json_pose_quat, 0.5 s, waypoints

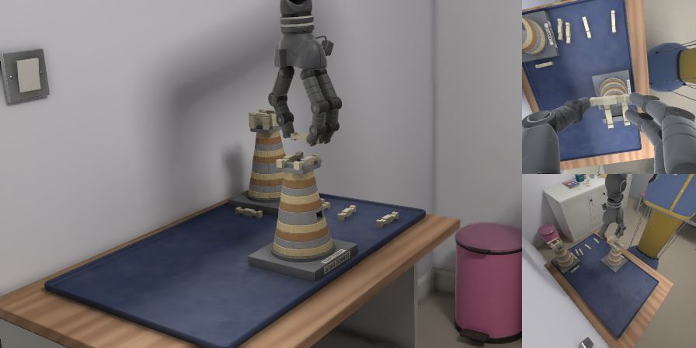R 650 -96 249, 0 -1 -100, -96 27 0, 61, tips 0 -43 177, 15 43 179, -15 39 178. Base. Camera -23 945 515, 58 -77 -27, -81 -58 -7
{"arm": {"position": [0.650, -0.096, 0.249], "rotation": [0.004, 0.604, -0.797, 0.002], "gripper": 0.061, "thumb": [0.000, -0.043, 0.177], "index": [0.015, 0.043, 0.179], "middle": [-0.015, 0.039, 0.178]}, "base": [0.000, 0.000, 0.000]}

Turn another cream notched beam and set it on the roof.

{"arm": {"position": [0.642, -0.073, 0.240], "rotation": [0.003, 0.630, -0.777, 0.001], "gripper": 0.058, "thumb": [0.000, -0.041, 0.177], "index": [0.015, 0.039, 0.178]}}
